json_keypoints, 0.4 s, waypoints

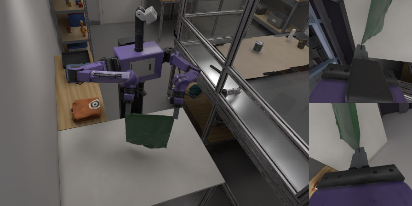R 504 -242 352, 42 -23 -88, 76 -44 48, 2. L 646 2 370, 41 -24 -88, -76 44 -48, 2. Base. Camera 1357 -528 1329, -63 34 -70, 41 91 7
{"right": {"points": [454.2, -213.4, 457.0, 495.6, -236.8, 346.3, 512.4, -246.5, 356.8]}, "left": {"points": [596.6, 31.2, 475.5, 637.8, 7.2, 364.8, 654.4, -2.4, 375.2]}, "base": [0.0, 0.0, 0.000]}

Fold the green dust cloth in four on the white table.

{"right": {"points": [454.3, -214.0, 458.6, 496.9, -238.4, 348.6, 512.1, -247.2, 358.3]}, "left": {"points": [596.6, 32.0, 477.7, 639.8, 7.4, 367.9, 654.9, -1.3, 377.7]}, "base": [0.1, 0.0, 0.000]}
